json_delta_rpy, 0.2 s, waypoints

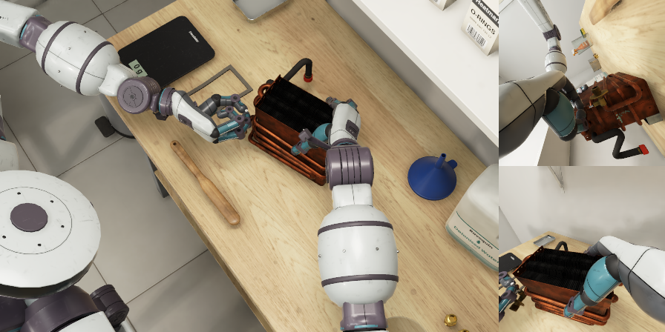R 769 -21 157, -16 54 -83, 95 32 3, 119, tips 26 -10 153, 33 132 153, 6 125 155. L 670 102 165, 97 -25 -4, 25 96 -8, 0, tips 25 -46 134, 28 -67 135, 9 -56 81. Camera 265 -552 1464, 23 37 -90, 82 -57 -3

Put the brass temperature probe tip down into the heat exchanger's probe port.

{"right": {"position": {"x": -1.2, "y": 2.0, "z": -26.5}, "rotation": {"roll": 0.0, "pitch": 2.6, "yaw": 0.2}, "grip": 0.87, "thumb": {"thumb_x": -3.8, "thumb_y": 13.6, "thumb_z": 2.8}, "index": {"index_x": -4.1, "index_y": -12.5, "index_z": 3.5}, "middle": {"middle_x": -0.1, "middle_y": -2.4, "middle_z": 0.9}}, "left": {"position": {"x": 3.1, "y": -0.3, "z": -6.1}, "rotation": {"roll": 0.0, "pitch": 0.2, "yaw": 0.0}, "thumb": {"thumb_x": 1.0, "thumb_y": -2.2, "thumb_z": -0.8}, "index": {"index_x": 0.5, "index_y": 2.9, "index_z": -1.5}, "middle": {"middle_x": 0.0, "middle_y": 0.5, "middle_z": 0.4}}}
